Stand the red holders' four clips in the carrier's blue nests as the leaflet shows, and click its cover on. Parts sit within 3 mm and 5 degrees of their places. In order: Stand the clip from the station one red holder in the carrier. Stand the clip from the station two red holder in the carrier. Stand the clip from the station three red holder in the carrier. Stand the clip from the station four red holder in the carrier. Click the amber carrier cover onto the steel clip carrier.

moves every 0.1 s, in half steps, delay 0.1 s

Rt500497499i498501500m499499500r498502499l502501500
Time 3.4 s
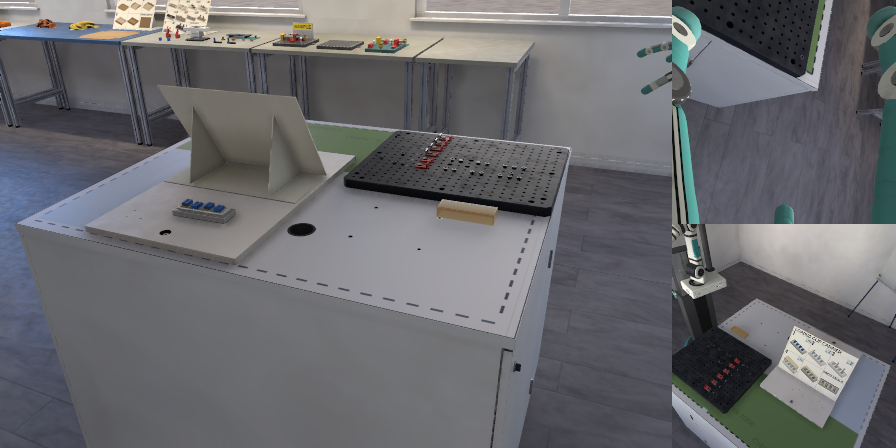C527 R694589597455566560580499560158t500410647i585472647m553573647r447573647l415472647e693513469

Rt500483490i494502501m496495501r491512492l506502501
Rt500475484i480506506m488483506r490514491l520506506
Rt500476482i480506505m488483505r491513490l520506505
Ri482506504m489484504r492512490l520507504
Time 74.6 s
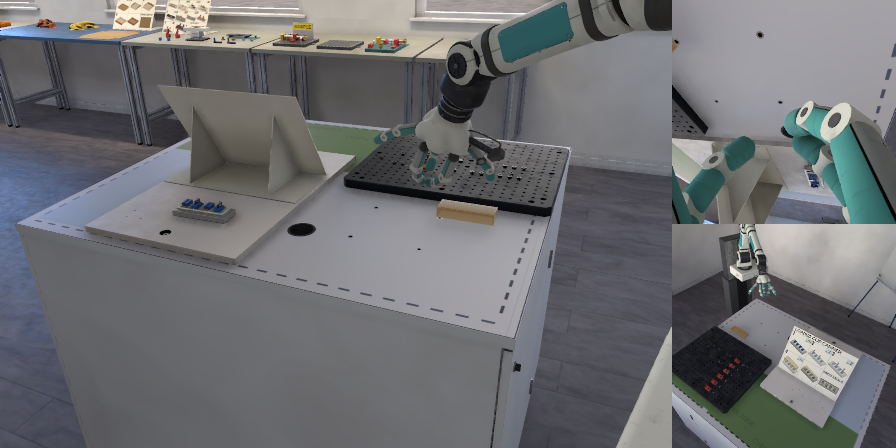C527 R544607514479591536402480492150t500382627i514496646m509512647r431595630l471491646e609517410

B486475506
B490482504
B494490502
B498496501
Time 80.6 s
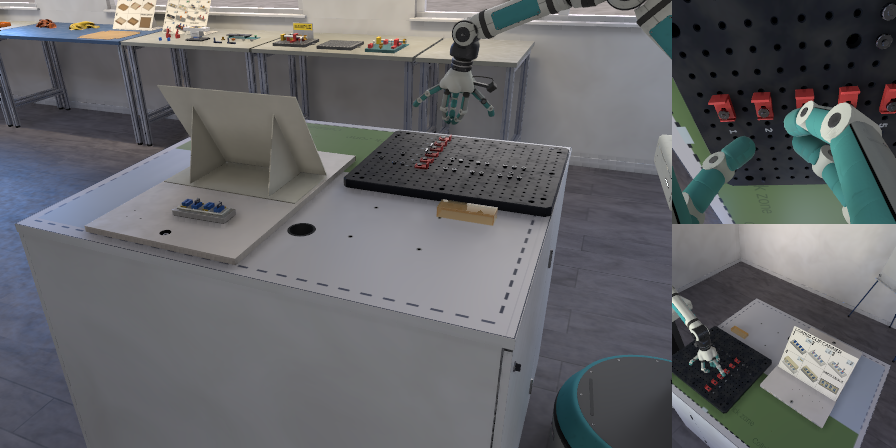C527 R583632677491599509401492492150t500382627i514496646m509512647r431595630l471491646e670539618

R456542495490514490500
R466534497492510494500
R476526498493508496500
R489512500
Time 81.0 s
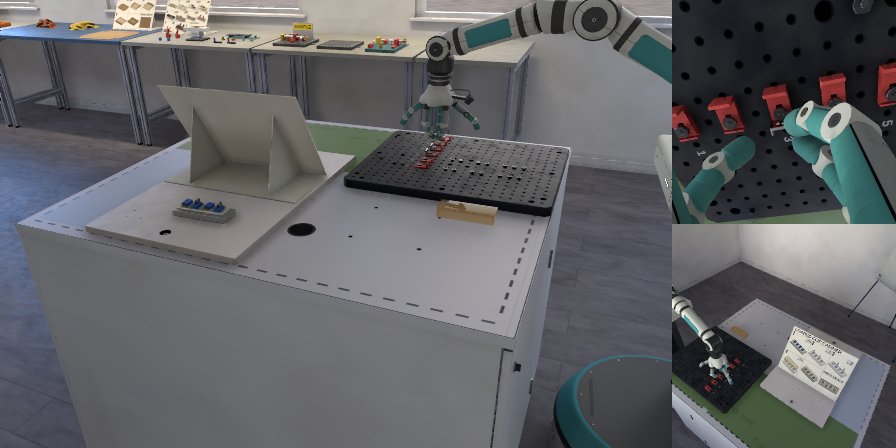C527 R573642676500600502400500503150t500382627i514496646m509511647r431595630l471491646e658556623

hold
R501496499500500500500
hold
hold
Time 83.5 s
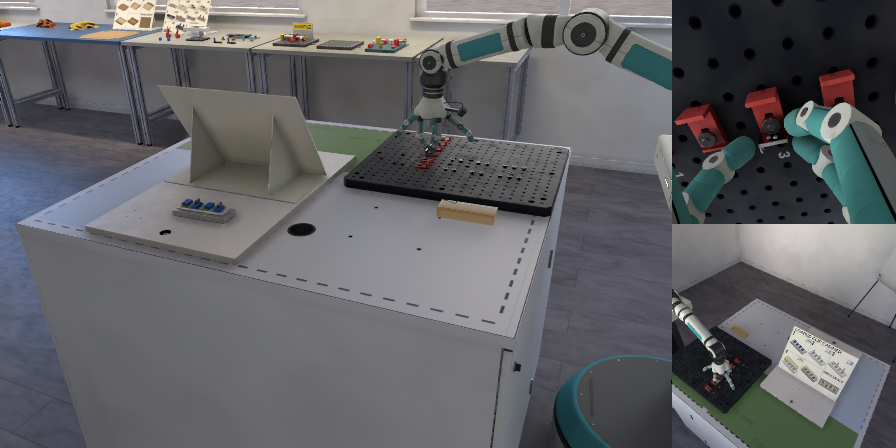C527 R570651677500600500400500506150t500382627i514496646m509511647r431595630l471491646e655563626

Ri496501501m497497500l506502501
hold
Ri496501500l505502500
Rl503501499
hold
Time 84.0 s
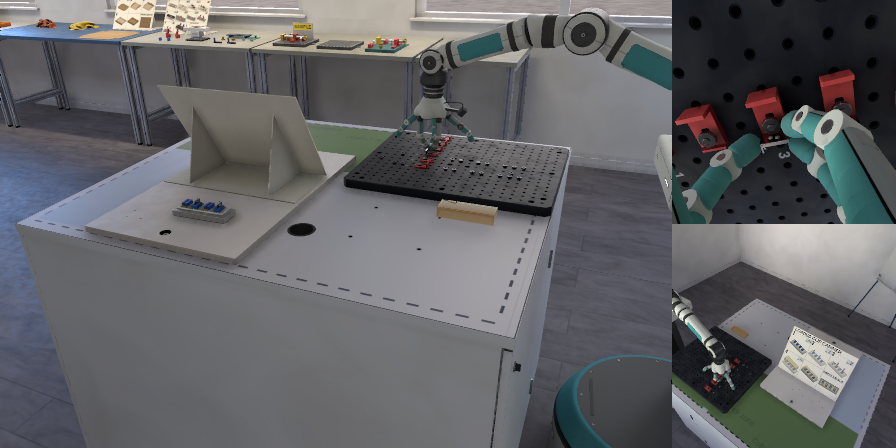C527 R570651677500600500400500506148t500382627i510496647m506509647r431595630l476492647e655563626

hold
Ri499501499m500498499
Ri498502499m500497499l502500499
Rm500496498
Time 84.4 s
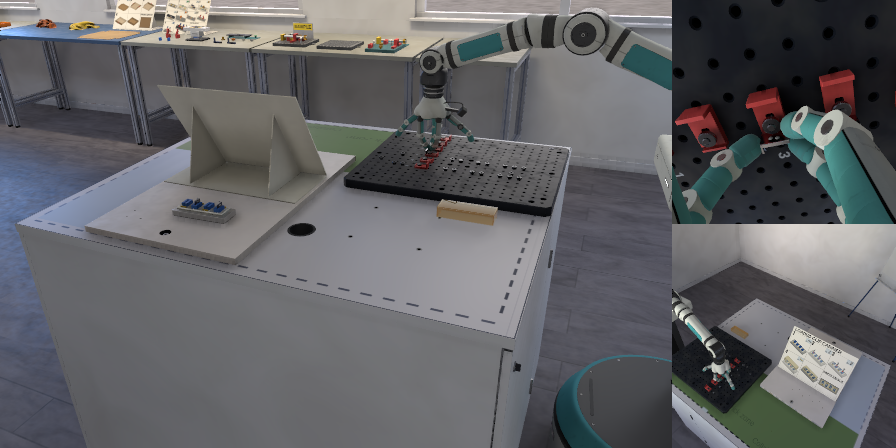C527 R570651677500600500400500506148t500382627i510496647m506509647r431595630l476493647e655563626

Ri497503498l503499499
Rm499496498
Rm498497499
Ri497503498l503502499
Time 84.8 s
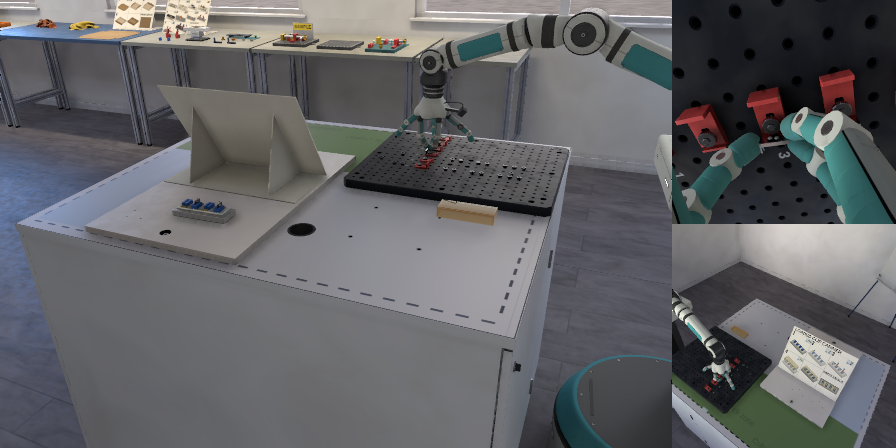C527 R570651677500600500400500506148t500382627i509497647m506508646r431595630l477491647e655563626

Rm497497499
hold
R501494499
R501492499
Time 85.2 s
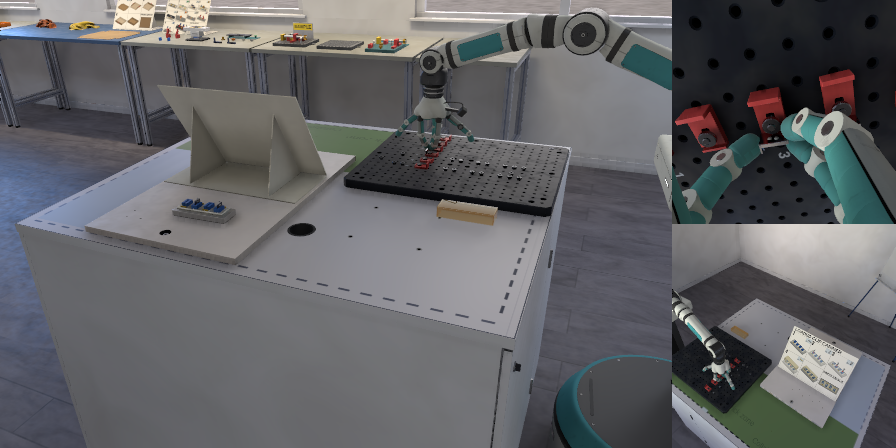C527 R570651677500600500400500506147t500382627i509498646m505508647r431595630l476492647e655563626

R503488500
R503484500
R503480500
R501476499
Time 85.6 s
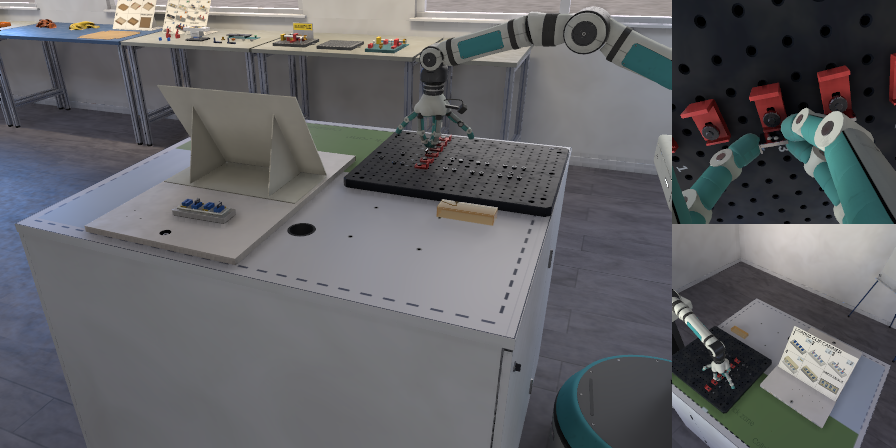C527 R570648677500600500400500506147t500382627i509498646m505508647r431595630l476492647e655562625

R501476499
R503478500
R503486500
hold
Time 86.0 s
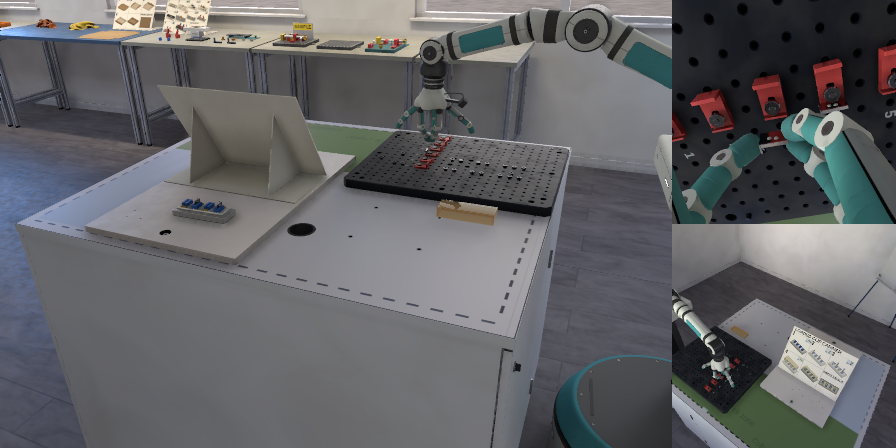C527 R570644677500600500400500506147t500382627i509498646m505508647r431595630l476492647e656561625

hold
R517486500506510506500
R533470502510522513500
R545456501514532520500
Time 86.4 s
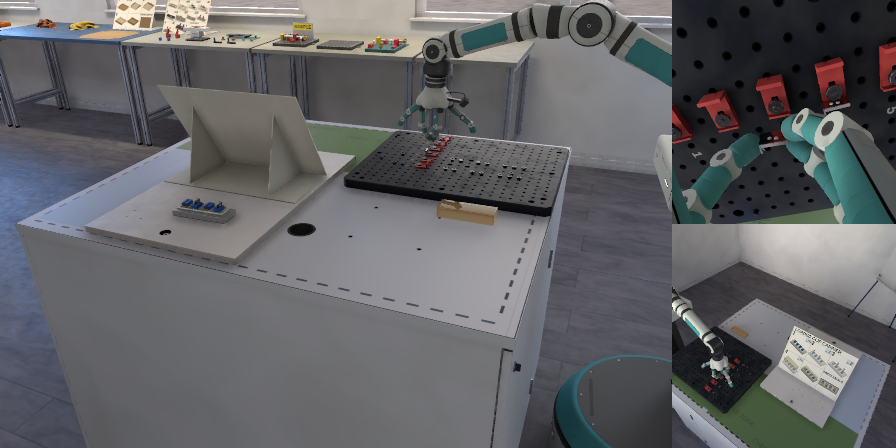C527 R572642677497600503401496511147t500382627i509498646m505508647r431595630l476492647e658558624

R554452501515540524500
R559448501514544528500
R561446502511544531500
R562444501511544534500
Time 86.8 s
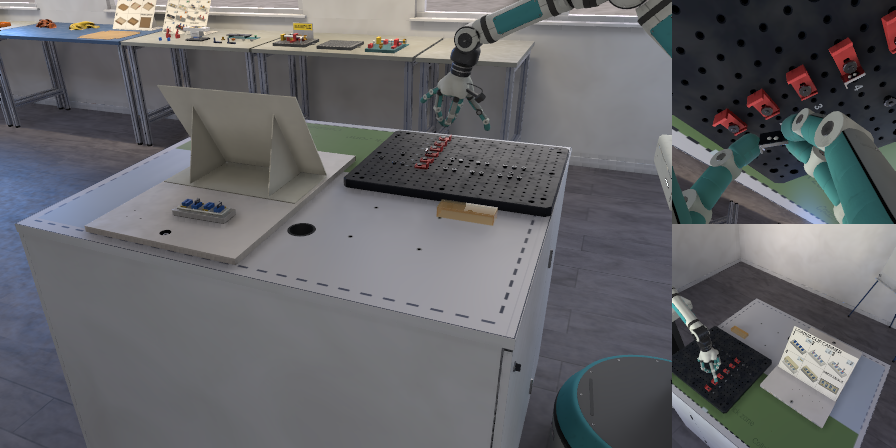C527 R583632678480597517411475539147t500382627i509498646m505508647r431595630l476492647e673536617

R562444501509544535500
R562444501505542537500
R561446502504542538500
R559448504502540540500
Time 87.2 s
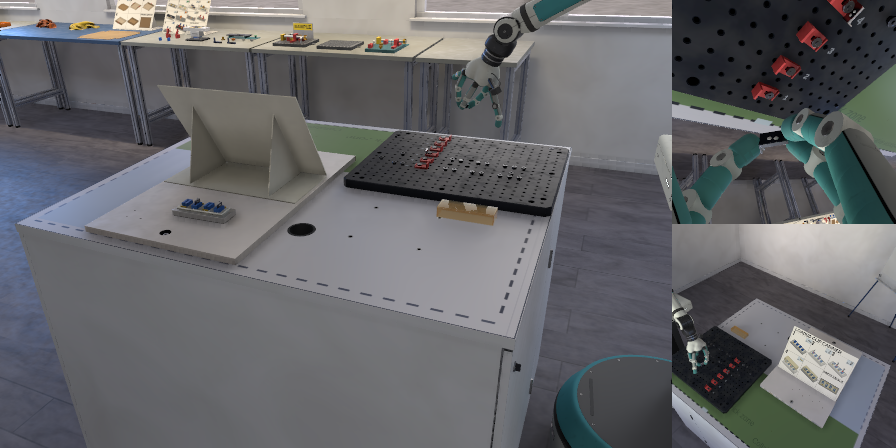C527 R595619679462587532439450562147t500382627i509498646m505508647r431595629l476492647e692522606

R558450502501536538500
R552456502500530534500
R541464502498524530500
R524480502500512517500
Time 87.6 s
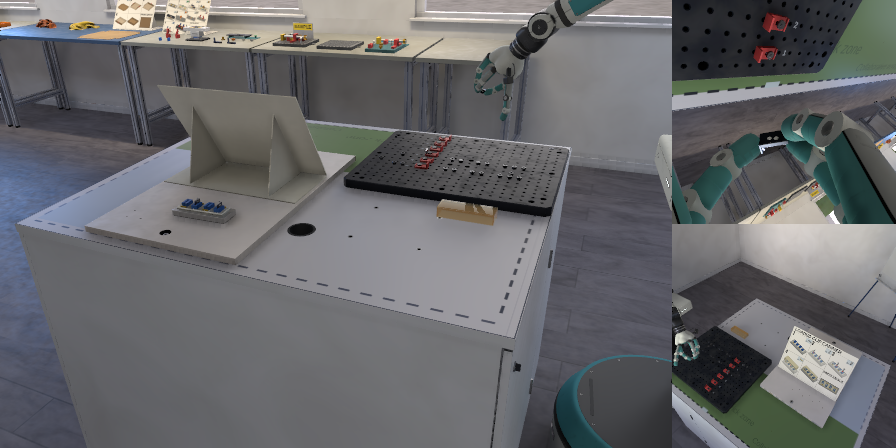C527 R607609680449574544473438573147t500382627i509498646m505508647r431595630l476492647e707515597

R510492502500504506500
hold
hold
hold
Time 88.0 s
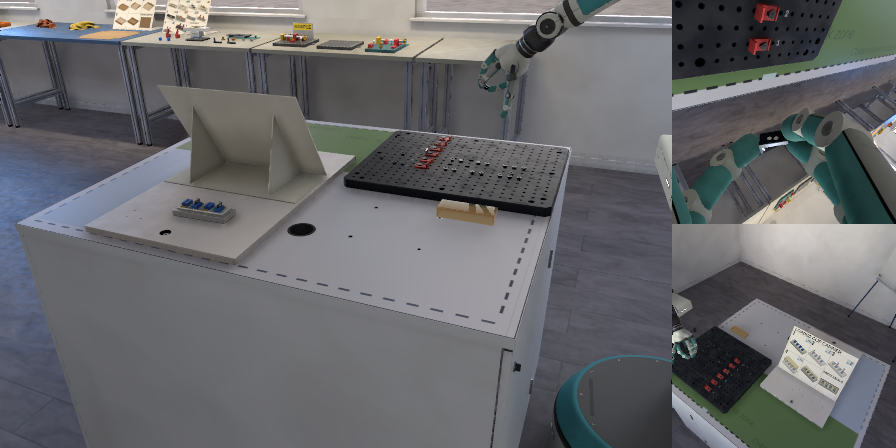C527 R608607680447571545479437575147t500382627i509498646m505508647r431595630l476492647e711514594

hold
B500501500
B500504499
B500509498
B499514498
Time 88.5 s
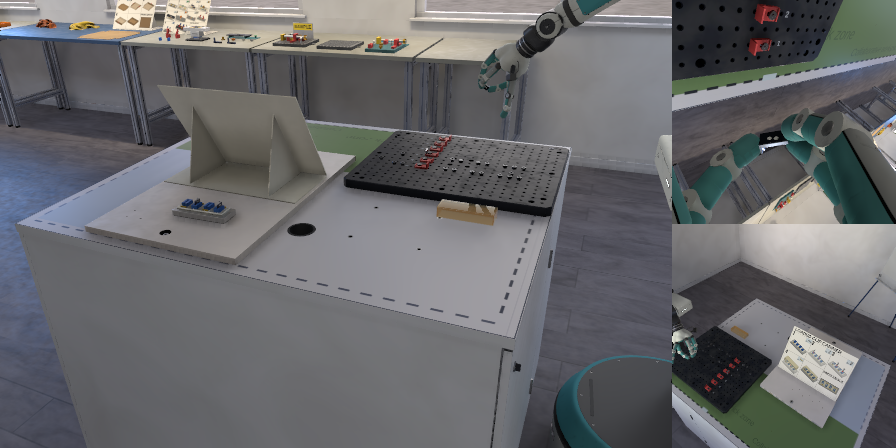C527 R608607679447572545479437575147t500382627i509498646m505508647r431595630l476492647e711514594

B499519497
B499524496
B499528495
B499533495
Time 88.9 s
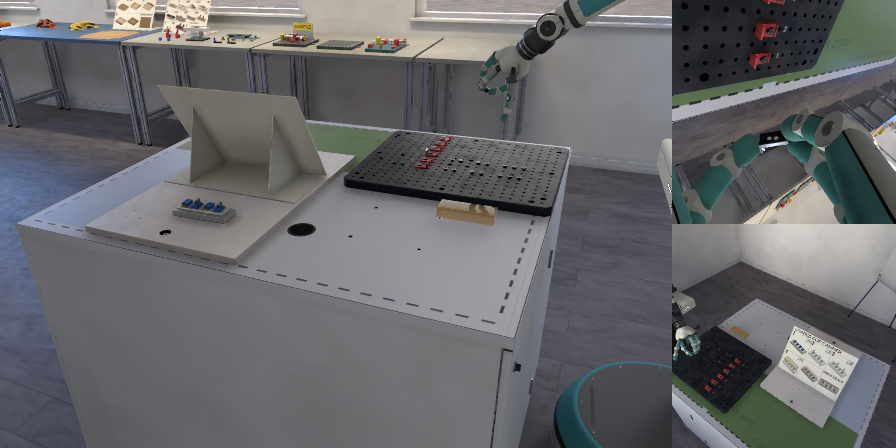C527 R606607672447572546479437575147t500382627i509498646m505508647r431595630l476492647e708514586

B499537494
B498541493
B498544492
B498548492
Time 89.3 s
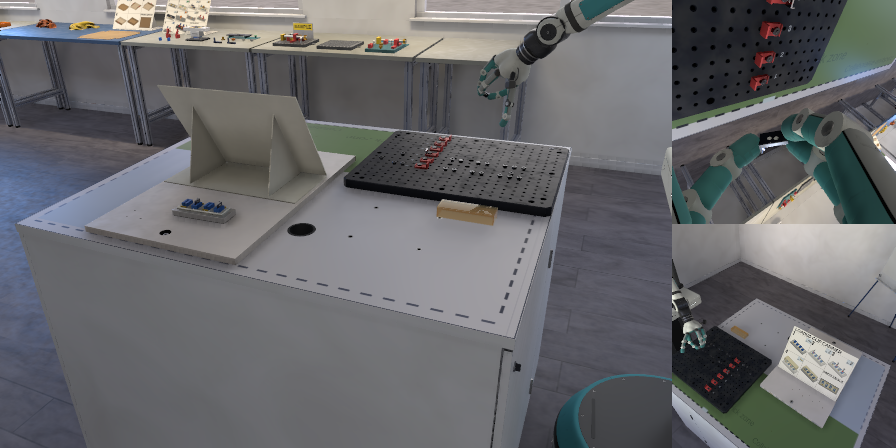C527 R603607658448572547481437575147t500382627i509498646m505508647r431595630l476492647e703514572

B498552491
B498555491
B498557490
B498560490
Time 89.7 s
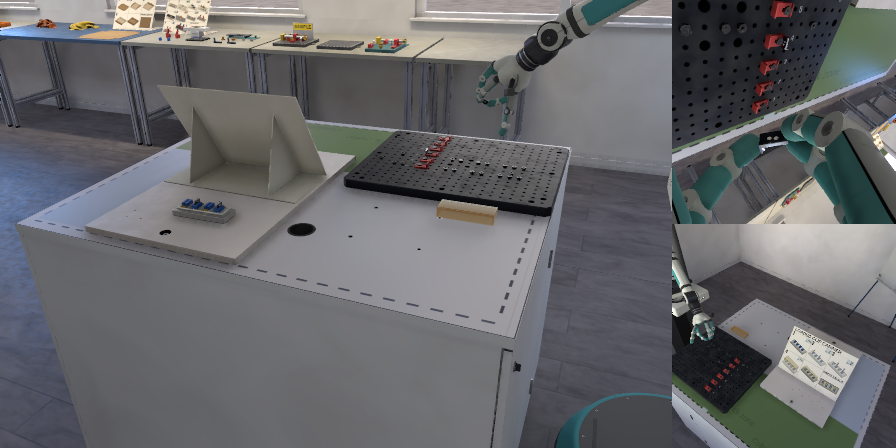C527 R598607640450572548483437576147t500382627i509498646m505508647r431595630l476492647e696514551

B498563490
B498565489
B498566488
B498567488
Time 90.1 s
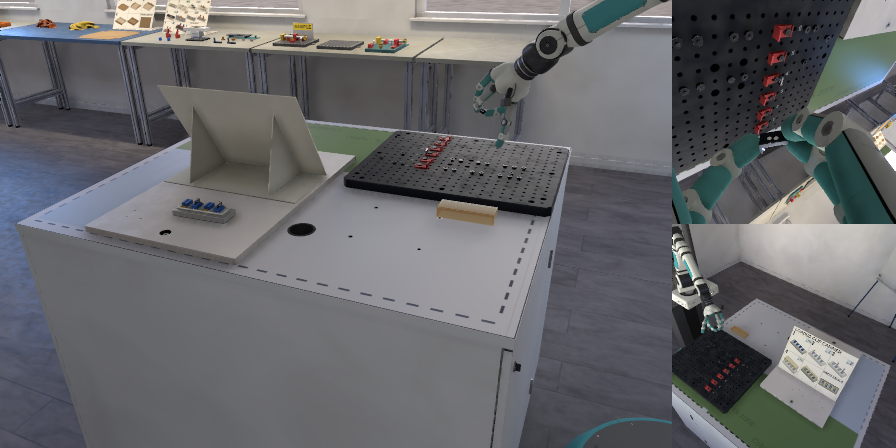C527 R591607618451572550485437576147t500382627i509498646m505508647r431595630l476492647e687514527

B497569489
B497569489
B498569488
B498570488
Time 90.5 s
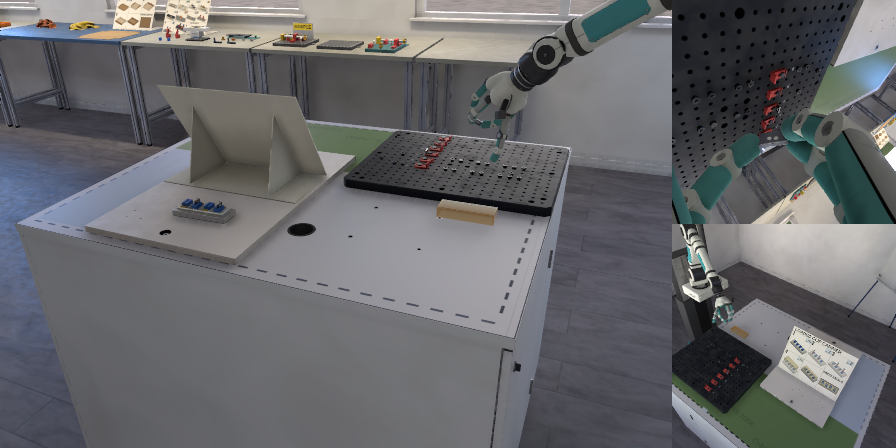C527 R583607594453572552488437577147t500382627i509498646m505508647r431595630l476492647e675514500

B498570488
B498569488
B498567489
B497566489
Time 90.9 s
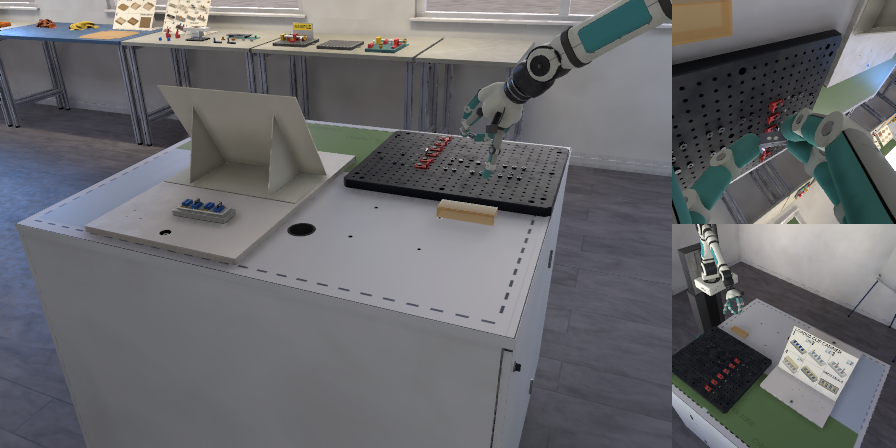C527 R574607571455572554491437577147t500382627i509498646m505508647r431595630l476492647e663514473

B497564489
B498562489
B498560490
B498558490
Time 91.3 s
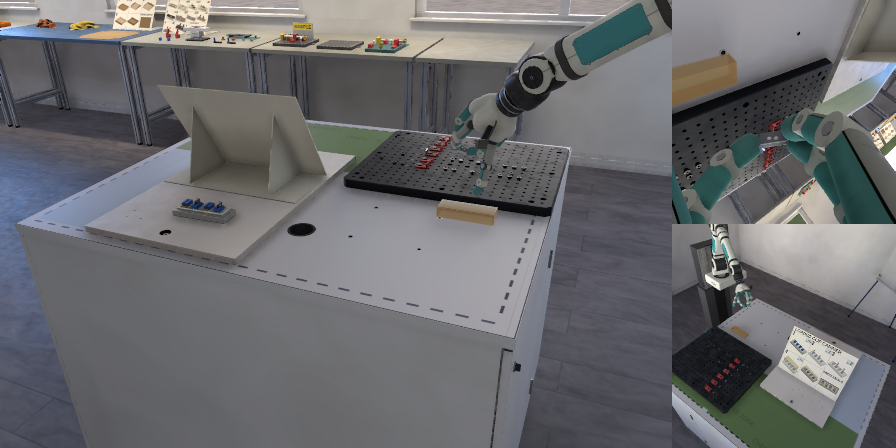C527 R565607550457572555494437577147t500382627i509498646m505508647r431595629l476492647e650514449

B498555491
B498552491
B498548492
B498544493
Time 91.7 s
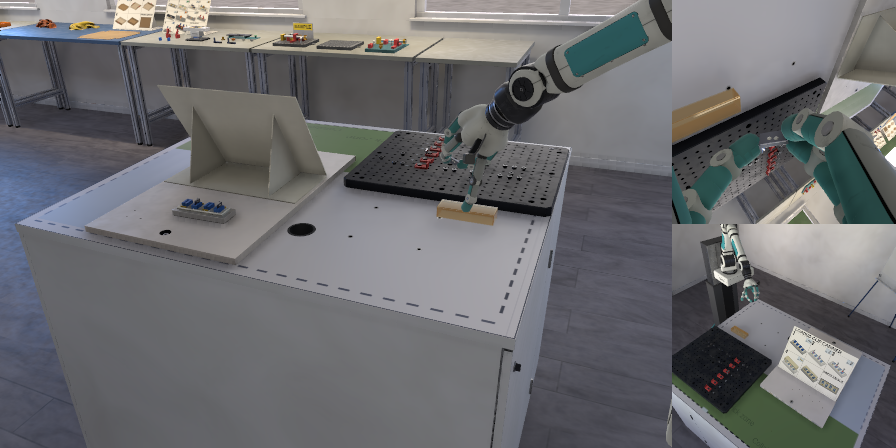C527 R557607532459572556496437577147t500382627i509498646m505508647r431595630l476492647e639514428

B499541493
B499537493
B499532494
B499528496
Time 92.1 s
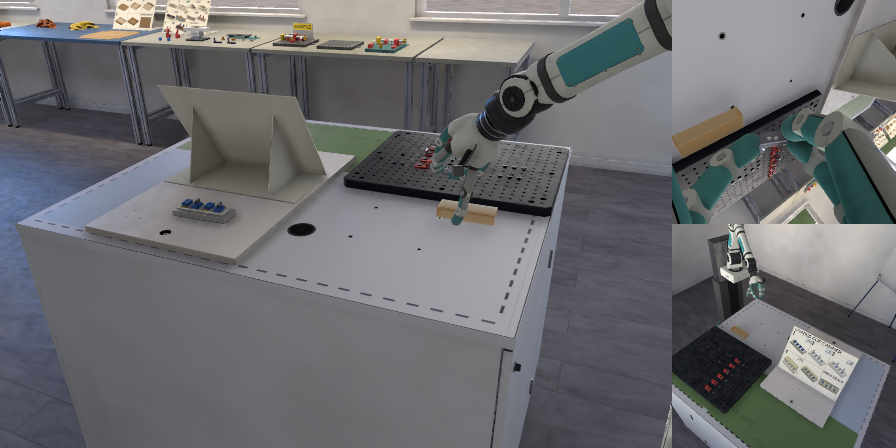C527 R550607520460572557497437577147t500382627i509498646m505508647r431595630l476492647e630514413

B499523496
B499519497
B499514498
B499509498
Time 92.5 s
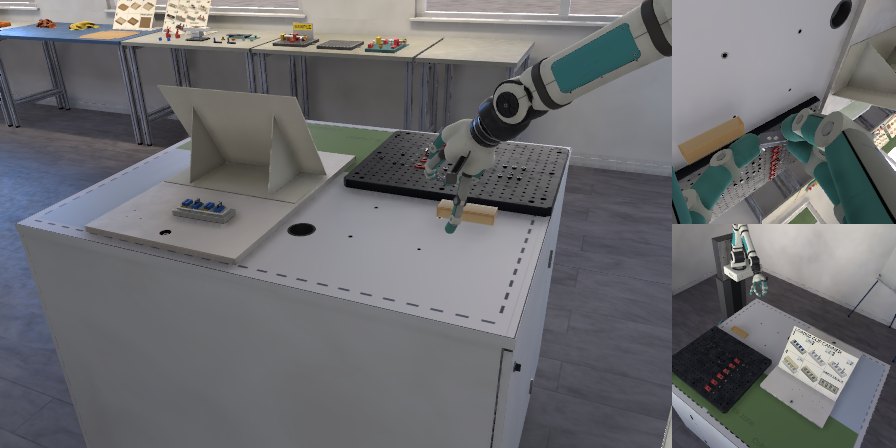C527 R547607513460572557498437577147t500382627i509498646m505508647r431595630l476492647e625514405

B500504499
B502504499
B507511498
B513520496
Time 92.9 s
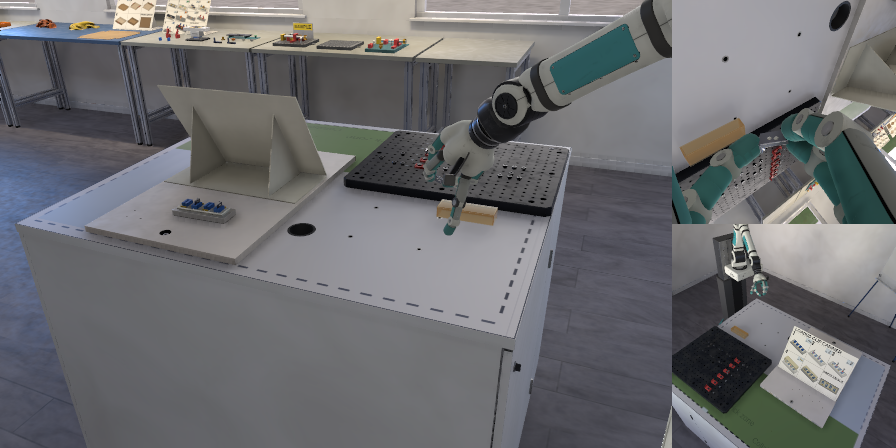C527 R546607512460572558499437578147t500382627i509498646m505508647r431595630l476492647e623514402

B519530494
B525538492
B529544491
B532549490
